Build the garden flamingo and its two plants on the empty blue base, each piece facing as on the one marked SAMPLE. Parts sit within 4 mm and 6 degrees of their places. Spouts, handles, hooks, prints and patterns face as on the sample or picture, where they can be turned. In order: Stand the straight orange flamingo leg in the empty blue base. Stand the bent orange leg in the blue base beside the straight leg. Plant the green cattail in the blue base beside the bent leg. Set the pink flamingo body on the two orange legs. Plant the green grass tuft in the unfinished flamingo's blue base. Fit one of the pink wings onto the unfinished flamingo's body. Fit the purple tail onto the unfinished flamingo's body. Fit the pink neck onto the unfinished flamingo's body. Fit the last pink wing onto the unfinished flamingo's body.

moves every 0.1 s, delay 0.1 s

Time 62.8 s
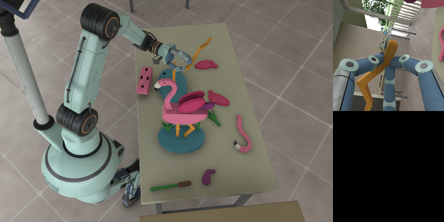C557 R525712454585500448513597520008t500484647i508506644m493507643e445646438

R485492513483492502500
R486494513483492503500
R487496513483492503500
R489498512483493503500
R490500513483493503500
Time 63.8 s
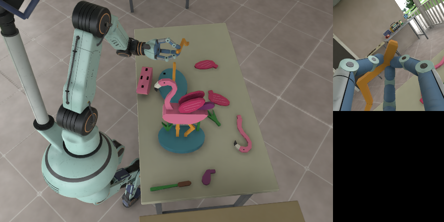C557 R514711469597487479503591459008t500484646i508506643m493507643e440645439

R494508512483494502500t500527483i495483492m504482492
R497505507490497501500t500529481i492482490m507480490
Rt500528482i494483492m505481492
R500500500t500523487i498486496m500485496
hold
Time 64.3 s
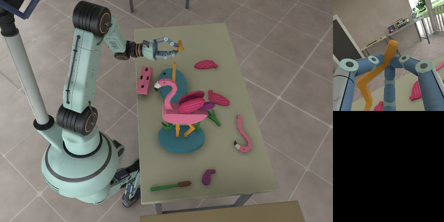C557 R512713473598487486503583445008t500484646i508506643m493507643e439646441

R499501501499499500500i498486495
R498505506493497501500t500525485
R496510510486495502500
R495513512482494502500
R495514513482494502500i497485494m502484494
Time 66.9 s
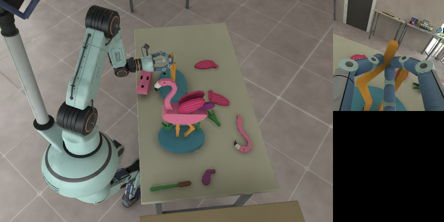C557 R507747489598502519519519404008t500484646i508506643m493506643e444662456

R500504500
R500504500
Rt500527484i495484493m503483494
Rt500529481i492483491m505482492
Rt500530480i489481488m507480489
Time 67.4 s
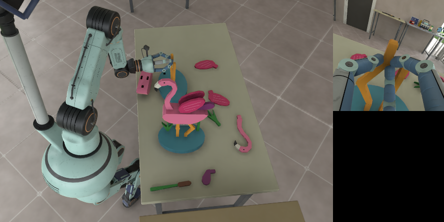C557 R507748489598502519519519404008t500483646i509506643m494506643e444663457

Ri490481489m507480490
Rt500534476i487480486m510478487
R500504500t500535475i485479484m512477485
R500506500i485478484
R500507500m510477486
R500508500
R501508500t500535474m509477486
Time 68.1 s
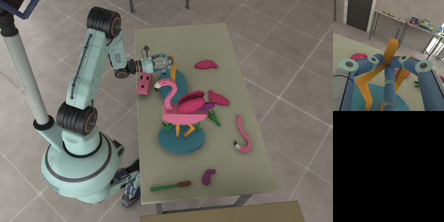C557 R507749489598501519519519404006t500484646i509506643m495505643e444664458

R501509500
R501510500i486478484m507476487
R500510500
R500510500
R500510500i487477485m506477488
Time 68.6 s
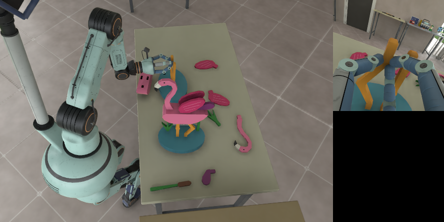C557 R507752489598501519519520404006t500483646i509506643m495505643e445666459

R501510500
R501510500
R500510500
R500510499
R500510499t500532480i473484475m524483476
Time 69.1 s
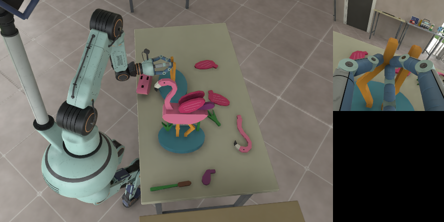C557 R507754489598501519519520404006t500483646i509505643m496505642e445669461

R501512500
R501513500
R501513500
Ri477483478m521483478
hold
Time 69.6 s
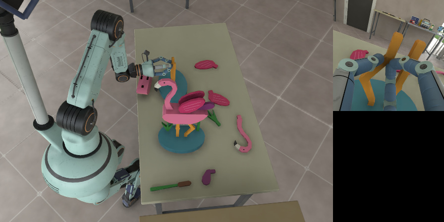C557 R507757490598501520519520404000t500489644i503508641m499499639e446671463

Rt500525483m519490482
R501503498
R501502498t500494503i507497506m493505508
hold
Rm494504507
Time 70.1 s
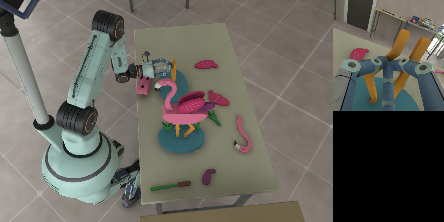C557 R507758489598502520519519404002t500487645i508509646m497501643e446671463

Ri499495501m499502504
Ri497495500m501501502
Ri496495499
Rt500503499i495495497m502501499
Rt500515493i481487486m516493489
Rt500525485i469480472m528486475
R499499500t500523486i472481475m525488478
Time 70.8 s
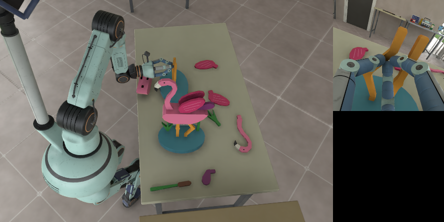C557 R507758489598502519519519404000t500487646i505507646m499498643e446671463

R496499500t500509493i490490489m507499492
R494499500t500493500i515499500m484512503
R493499500501500499500t500486502i525504503m474517506
R494499499
R497499500500500500500
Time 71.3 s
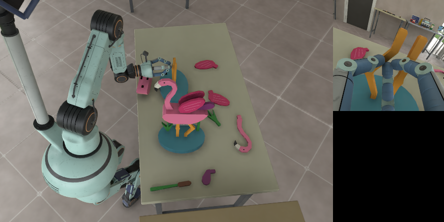C557 R504758489598501519519519404020t500478646i514510645m487507644e444671463

Rt500497500
R500500500
hold
hold
R490500497501500500500
R482498492502501500500
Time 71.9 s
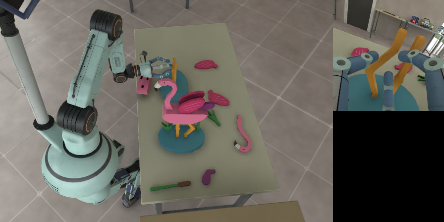C557 R504757489598501519519520404037t500473646i523513647m477514647e443671464

R486493485508504500500
R496488479514506500500t500494500i505503500m495503500
R503487477517508500500i506503500
R506487477518509499500
R508487478518508499500
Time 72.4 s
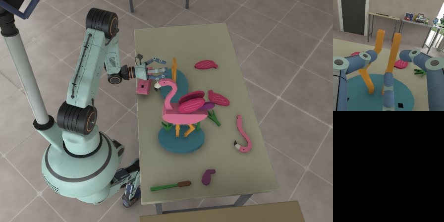C557 R499752479599498510510540409047t500468646i527516647m473516647e441667462

R509488479517508499500
R510488478517508498500
R510489478517508497500
R510489479517508497500
R510489479517509497500
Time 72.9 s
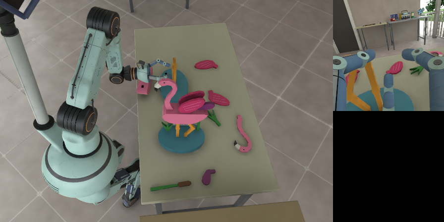C557 R504746466600493494500567426050t500467646i529517647m472516647e444664458

R510490479517509497500
R510491480517508497500
R510492481517508496500
R510492480517509496500
R510493481516509496500
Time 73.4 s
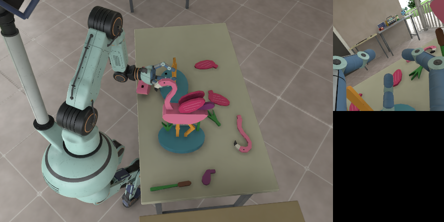C557 R509741454597491475496588452050t500467646i529517647m472516647e447661454

R511494482516509496500
R512495482516510495500
R512495482516510495500
R512496483516510496500
R513498484516510496500
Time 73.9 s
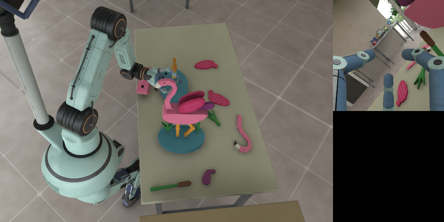C557 R515737443589493456499598482050t500467646i529517647m472516647e451658449

R514499486515510496500
R515500487515510496500
R516501488516510497500
R517501488516510497500
R519501489516511497500
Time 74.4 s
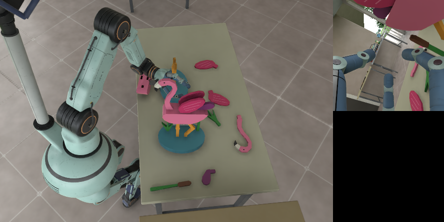C557 R523738435579502439506599511050t500467646i529517647m472516647e455657444

R520502491516511497500
R521502492516510497500
R522502493515510497500
R523502493516510497500
R525502494516509497500
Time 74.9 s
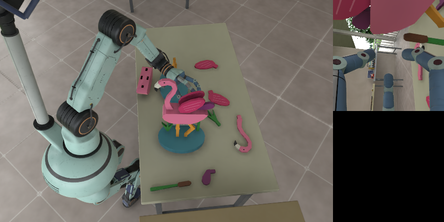C557 R534739430566517426518591537050t500467646i529517647m472516647e461656440

R526500494516509497500
R527499494517509497500
R527499494516509496500
R528498493516509496500
R529497492516509496500
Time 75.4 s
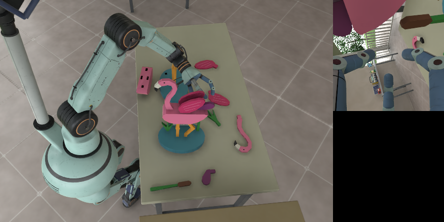C557 R548739426554536424533574558050t500467646i529517647m472516647e466657434

R529495491516510495500
R528495489516510494500
R526495488515510494500
R524495486514511494500
R523496484514511495500
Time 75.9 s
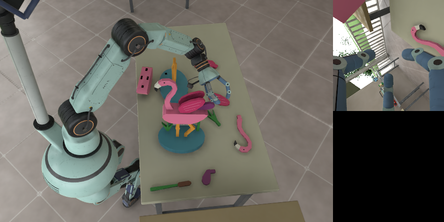C557 R563737420544552427552551568050t500467646i529517647m472516647e473658428

R520496483513512495500
R517497482513513494500
R514499481512513494500
R512499479512513495500
R510501479512514496500
